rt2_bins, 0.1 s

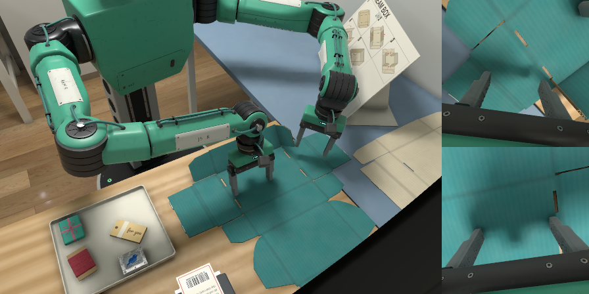R 603 39 816, 22 -3 -98, -14 -99 0, 100. L 622 244 848, -1 -14 -99, -84 -54 9, 72. Base. Camera 1005 -369 1585, -54 40 -74, 59 81 1

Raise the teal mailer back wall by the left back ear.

0 128 128 128 128 128 128 23 137 127 127 130 131 151 88 128 128 128
